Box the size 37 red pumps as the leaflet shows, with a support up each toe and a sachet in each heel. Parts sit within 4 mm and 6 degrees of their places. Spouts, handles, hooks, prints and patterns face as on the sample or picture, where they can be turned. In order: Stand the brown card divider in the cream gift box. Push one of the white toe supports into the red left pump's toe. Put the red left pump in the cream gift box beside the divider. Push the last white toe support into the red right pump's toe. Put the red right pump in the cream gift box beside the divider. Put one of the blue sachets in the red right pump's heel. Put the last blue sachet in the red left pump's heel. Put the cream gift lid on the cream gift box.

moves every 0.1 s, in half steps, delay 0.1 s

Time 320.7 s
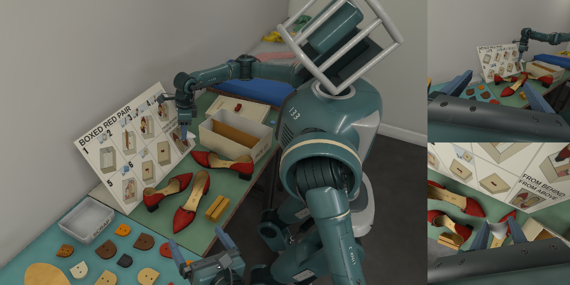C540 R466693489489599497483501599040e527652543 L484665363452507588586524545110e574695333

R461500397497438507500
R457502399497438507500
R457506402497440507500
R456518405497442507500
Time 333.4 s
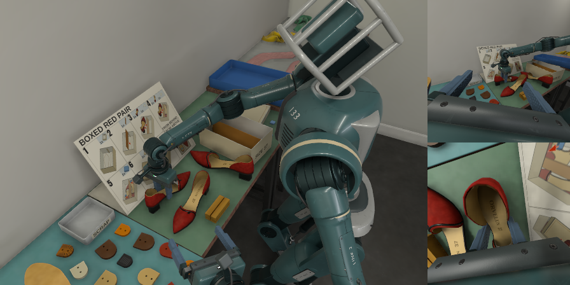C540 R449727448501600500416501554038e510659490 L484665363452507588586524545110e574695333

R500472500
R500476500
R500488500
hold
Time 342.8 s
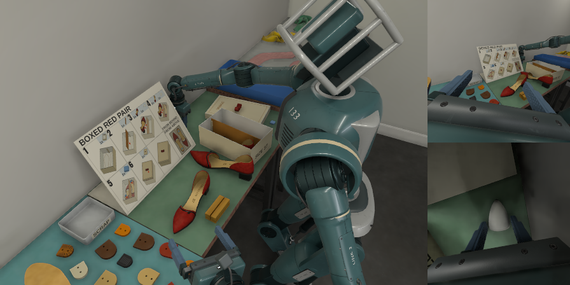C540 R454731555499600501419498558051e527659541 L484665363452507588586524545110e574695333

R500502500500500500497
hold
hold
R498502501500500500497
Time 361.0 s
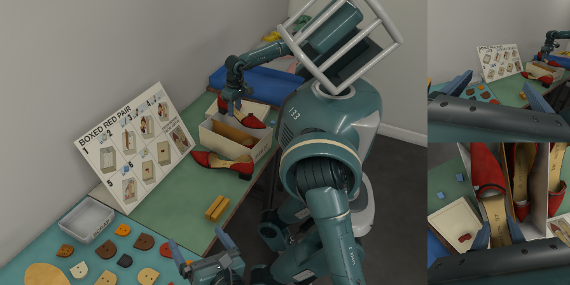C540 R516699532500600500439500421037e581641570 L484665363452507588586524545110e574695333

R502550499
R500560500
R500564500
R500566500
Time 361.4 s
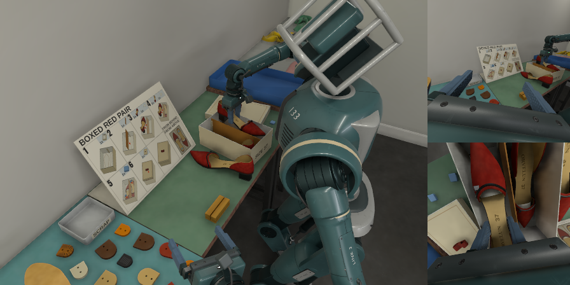C540 R516709532500600500438500421037e580644570 L484665363452507588586524545110e574695333

R500562500
R500548500
R500534500
R500522500
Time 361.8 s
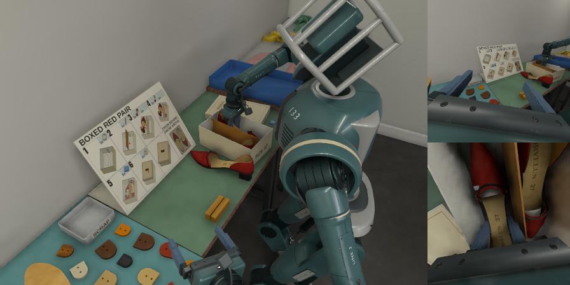C540 R516723532500600500438500421037e578648569 L484665363452507588586524545110e574695333

R502512499
R500504500
R500502500500500500510
R500500500500500500508
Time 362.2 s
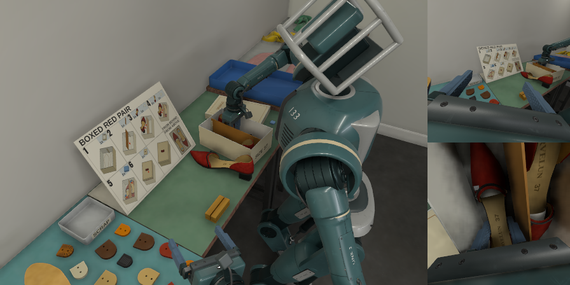C540 R516725532500600500438500421037e578649569 L484665363452507588586524545110e574695333

hold
R500500500
hold
hold
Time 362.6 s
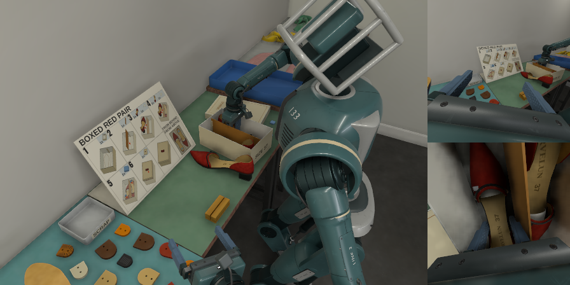C540 R516725532500600500438500421045e577649569 L484665363452507588586524545110e574695333

hold
R500468500
R500436500e510472505
R500418500
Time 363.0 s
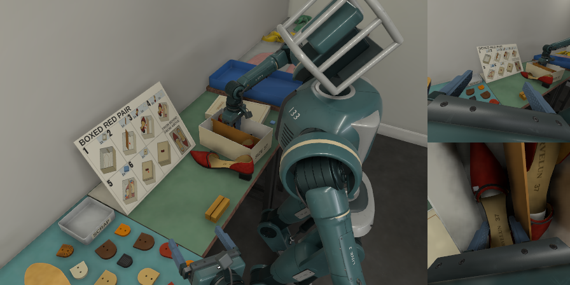C540 R516721532500600500438500421045e579646570 L484665363452507588586524545110e574695333

R499414498
R500412500
R500412500
R502424499
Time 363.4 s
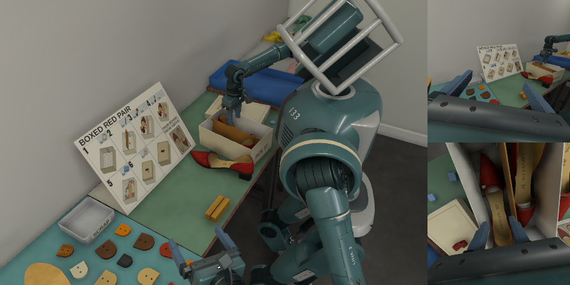C540 R516705532500600500438500421045e580642570 L484665363452507588586524545110e574695333

R502442499
R500468500
hold
hold
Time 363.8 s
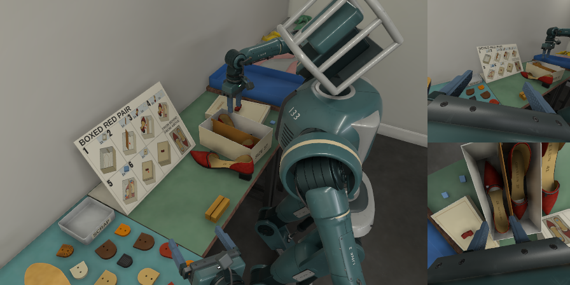C540 R517692532500600500439500421045e581640570 L484665363452507588586524545110e574695333

R500500500
R500500500
B498498500
B496493500
B492488500
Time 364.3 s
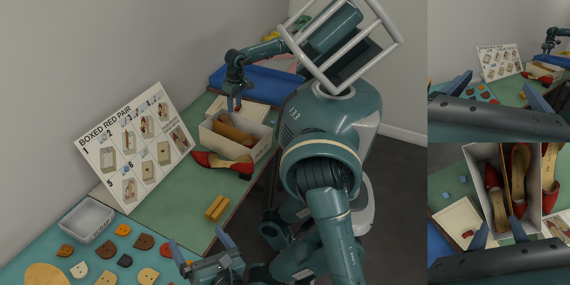C540 R517692532501600500439501421045e581640570 L484665363452507588586524545110e575695333

B489483500
B486479500
B484475500
B482472500
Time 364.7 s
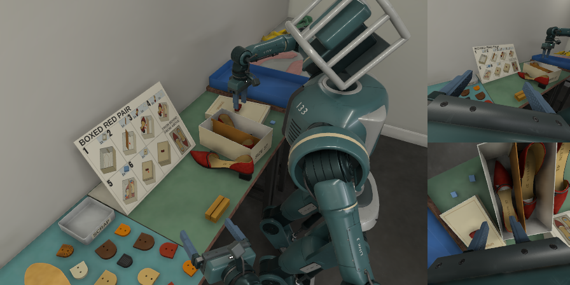C540 R524692538501600500439501421045e587640576 L491665369452507588586524545110e580695339

B480468500
B478466500
B476464500
B476463501
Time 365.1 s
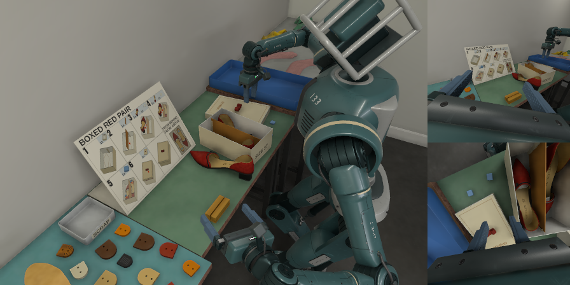C540 R537692551500600500439500421045e602640590 L505665382452507588586524545110e595695353

B476462501
B476463500
B476464500
B477465500
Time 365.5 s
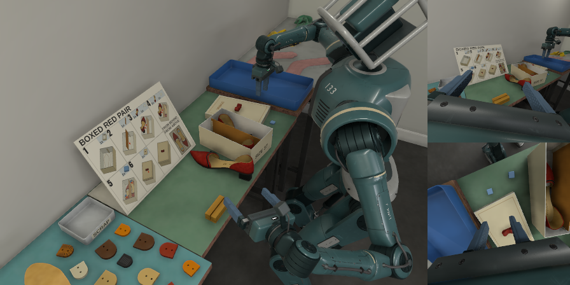C540 R551692564500600500439500421045e615640603 L519665395452507588586524545110e610695366

B478466500
B480469500
B482472500
B484476500
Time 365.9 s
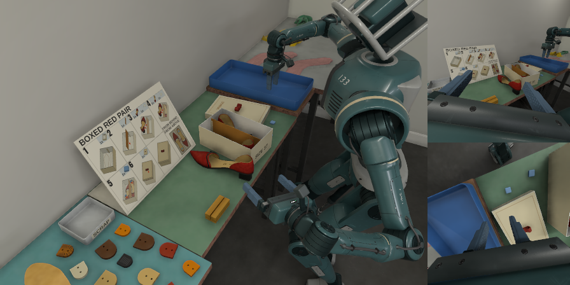C540 R562692574500600500439500421045e625640611 L530665405452507588586524545110e619695375

B487480500
B490485500
B493489500
B496494500
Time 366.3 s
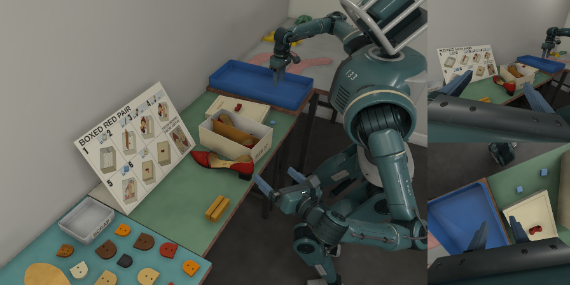C540 R569692581500600500439500421045e633640619 L537665412452507588586524545110e627695382

hold
hold
hold
hold
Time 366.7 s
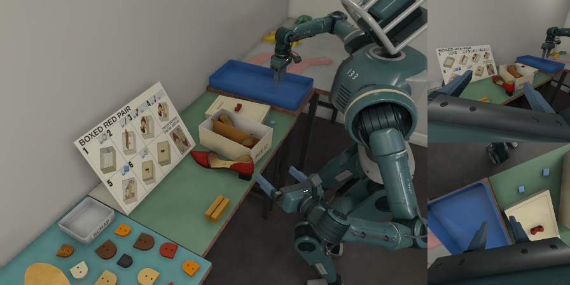C540 R570692581500600500439500421045e634640620 L537665412452507588586524545110e628695383

hold
R493524478500498500489
R487550456500496500500
R481568441500496500500
R479574433500494500500
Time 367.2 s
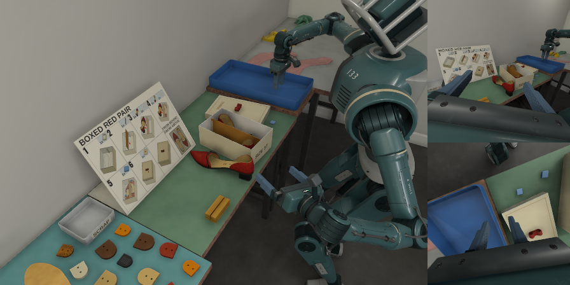C540 R568697577501600500440501420036e630641620 L537665412452507588586524545110e628695383

R478578428500494500500
R478576431498494501500
R482562445498496501500
R489544460500496500500
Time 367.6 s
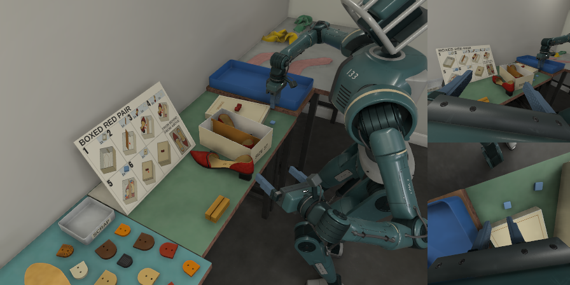C540 R564713562501600500443500418034e615650616 L537665412452507588586524545110e628695383

R493522478
R497508492
hold
hold
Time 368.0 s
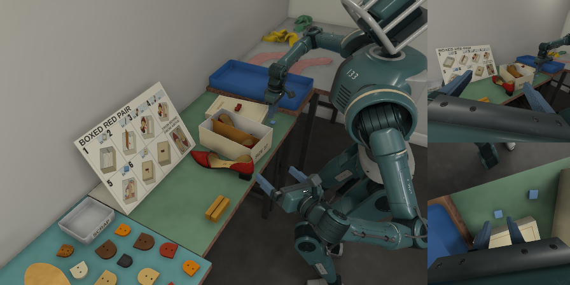C540 R562719557501600500444501417034e610653613 L537665412452507588586524545110e628695383

R503522501
R504544500498502501500
R503550501
R500544500
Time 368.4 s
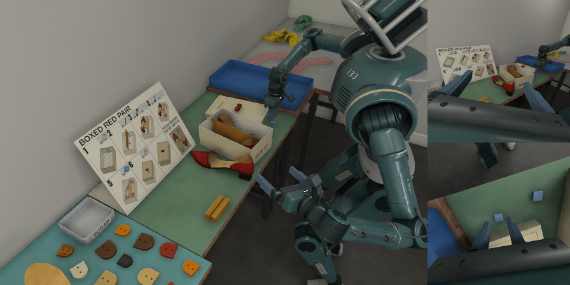C540 R562725557500600499444500417034e610655613 L537665412452507588586524545110e628695383

R502528499
R500512500
hold
hold
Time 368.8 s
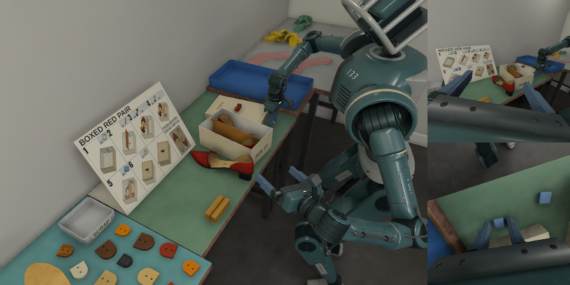C540 R562730557500600499444500417034e610658612 L537665412452507588586524545110e628695383

R500500500500500500484
hold
hold
hold
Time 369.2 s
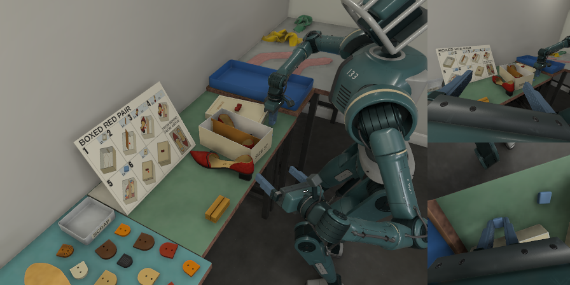C540 R562730557500600499444500417020e610658612 L537665412452507588586524545110e628695383

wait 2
R500472500500504500500e498482504
R500444500498512501500
R496424498496530505500
R490420495494548506500
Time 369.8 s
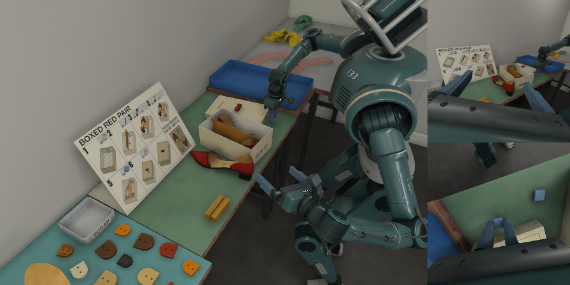C540 R562725557500600499441499420019e611655613 L537665412452507588586524545110e628695383

R468430487495560508500
R446448478496566509500
R429464470499568510500
R420474468499568510500
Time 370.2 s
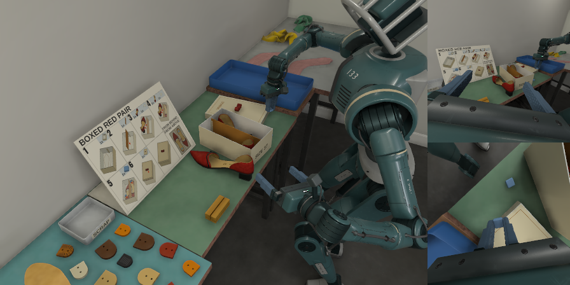C540 R556710554493600497414492450019e608651613 L537665412452507588586524545110e628695383

R414480465500566512500
R410484462500566512500
R409486461500568512500
R408486464500568512500
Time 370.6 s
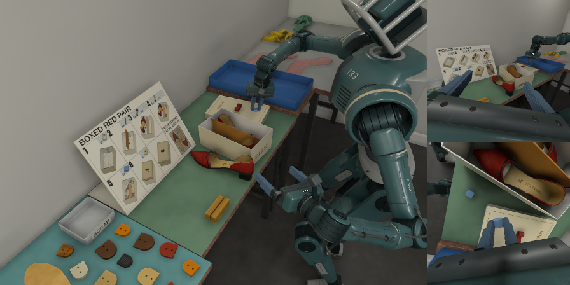C540 R538705547485599503401486497019e593653604 L537665412452507588586524545110e628695383

R409486465501566513500
R414486465501564513500
R429488470499552510500
R448492478500538507500
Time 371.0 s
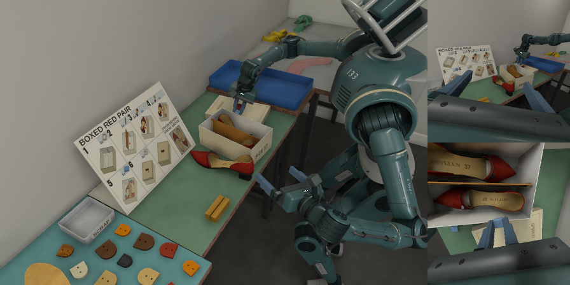C540 R516702539481597514416477548019e575653586 L537665412452507588586524545110e628695383

R473496491500522504500
R492498498
hold
hold
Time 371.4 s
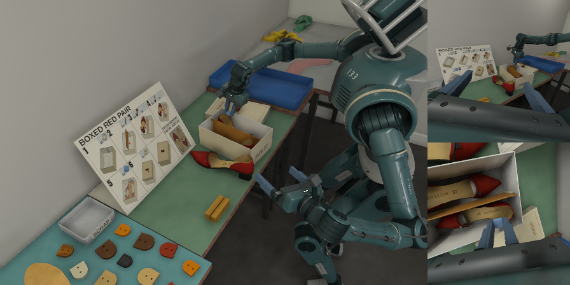C540 R511701537481597516424475559019e573653582 L537665412452507588586524545110e628695383

R497514499499498503500
R496528500
R495538503
R492544505
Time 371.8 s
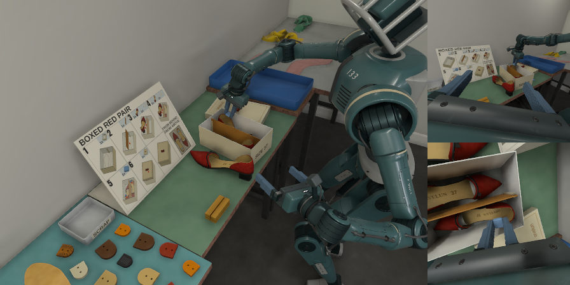C540 R511704537480597516423474559019e573654582 L537665412452507588586524545110e628695383

R490548506
R489546509
R491540508
R491530508
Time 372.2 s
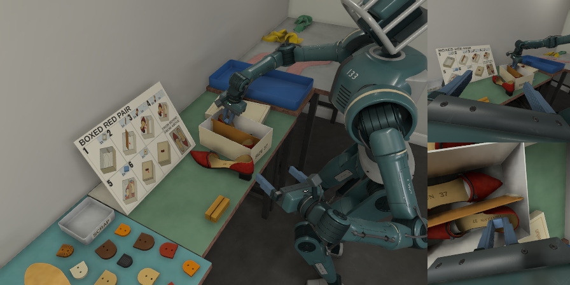C540 R509714538480597516423474559019e574658581 L537665412452507588586524545110e628695383

R492518505
R495508503500500500505
hold
hold
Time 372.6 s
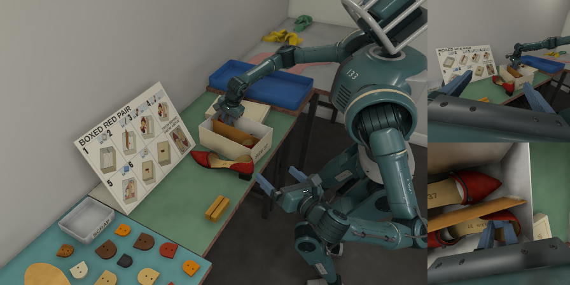C540 R507718540480597516423474559024e574660581 L537665412452507588586524545110e628695383

hold
R507470496
R514438489
R522422486498502501500
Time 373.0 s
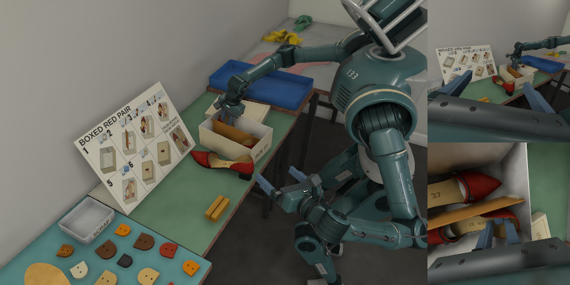C540 R508714539480597516423474559024e574659581 L537665412452507588586524545110e628695383

R534426486497502499510
R564454488493502497500
R593486490487504494500
R607506493484504494500
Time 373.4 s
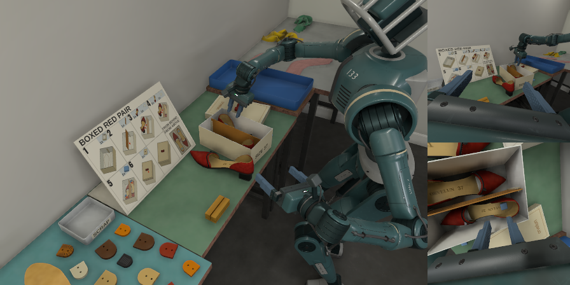C540 R518702536480597513424477561034e575654586 L537665412452507588586524545110e628695383

R610512494484504494500
R612518493484504494500
R609526492481506493500
R597546493480506491500
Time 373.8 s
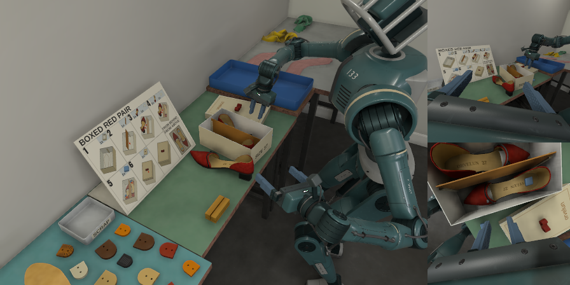C540 R542704534484599501425487565034e586659597 L537665412452507588586524545110e628695383

R578564493480506491500
R546568494484504494500
R518558498489502498500e530520510
R503536501e512508504
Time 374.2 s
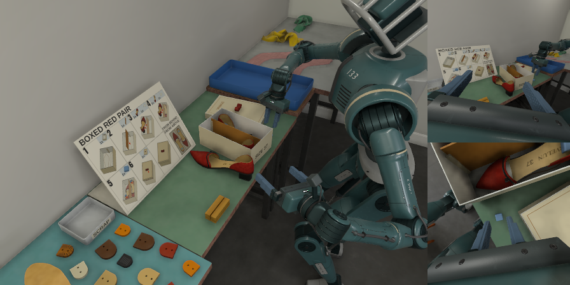C540 R556716533488599489428499569034e599666603 L537665412452507588586524545110e628695383

hold
hold
hold
R501522502
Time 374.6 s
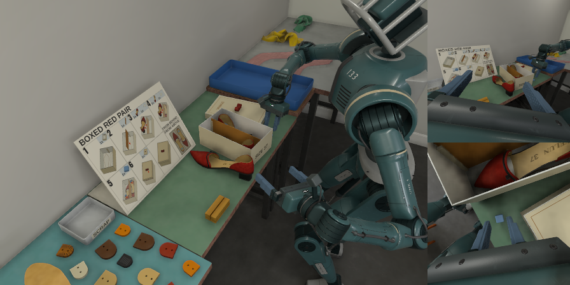C540 R556719533488599488428500569034e600667604 L537665412452507588586524545110e628695383

R502544503
R502550503
R501542502
R500528500
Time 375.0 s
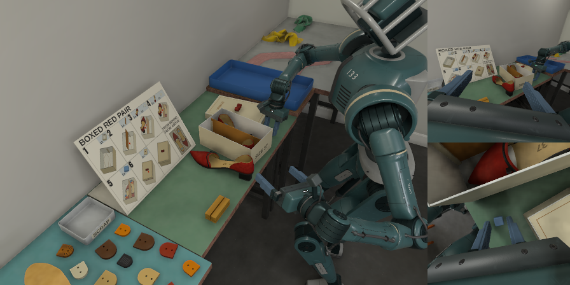C540 R556728533488599488428500569034e602669604 L537665412452507588586524545110e628695383

R500512500
R500502500
R500500500
R500500500500502500484
hold
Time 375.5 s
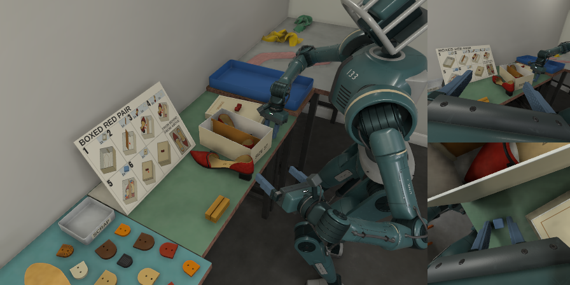C540 R556730533488599488428500569034e603671603 L537665412452507588586524545110e628695383

hold
hold
hold
hold
R500472500499500498500
